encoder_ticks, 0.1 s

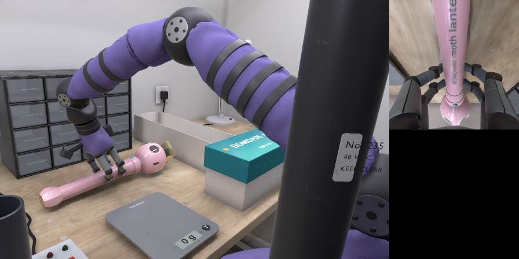R joints -48 53 14 68 -34 68 27, 471 450 842, 24 -24 -94, 71 71 0, 28, tips 19 -22 146, 18 22 146, -18 23 146, -18 -23 145. Torso joints 472. Camera -236 257 1192, 96 -6 -28, -4 -100 5
1499,2655,2205,2826,1666,2816,2361,28,19,-22,146,18,22,146,-18,23,146,-18,-23,145,472

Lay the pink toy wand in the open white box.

1501,2652,2207,2824,1669,2819,2357,13,18,12,128,18,-25,117,-18,-24,117,-18,23,118,472
